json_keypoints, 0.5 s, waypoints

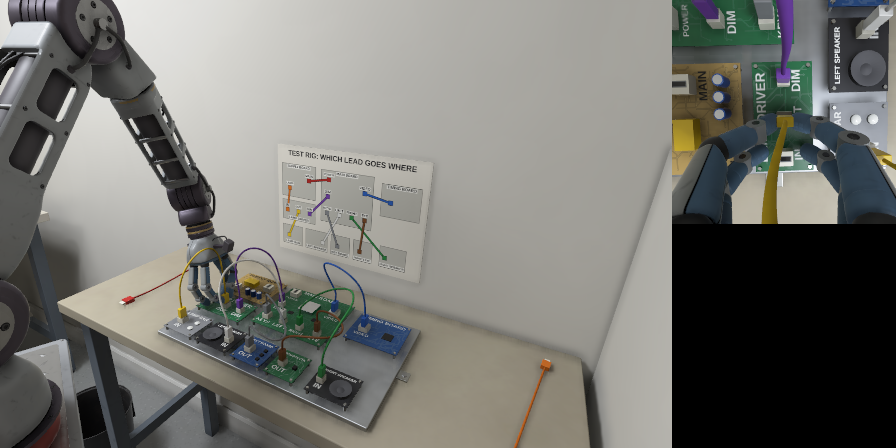R 698 204 45, 10 -26 -96, -91 -41 2, 9, tips 19 -11 145, 18 14 145, -18 25 147, -18 -25 147. Base. Camera 435 -581 531, 57 74 -35, 80 -60 3
{"arm": {"points": [686.4, 235.3, 160.3, 711.1, 209.5, 44.8, 684.9, 197.7, 45.4], "thumb": [18.6, -11.0, 144.6], "index": [18.4, 13.8, 144.9], "middle": [-18.4, 24.5, 146.5], "ring": [-18.4, -24.9, 146.6]}, "base": [0.0, 0.0, 0.000]}

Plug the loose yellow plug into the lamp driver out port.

{"arm": {"points": [680.2, 248.9, 183.6, 706.4, 223.0, 68.3, 677.1, 209.9, 69.1], "thumb": [18.7, -13.4, 144.5], "index": [18.4, 15.3, 145.1], "middle": [-18.4, 26.6, 146.6], "ring": [-18.4, -27.0, 146.6]}}
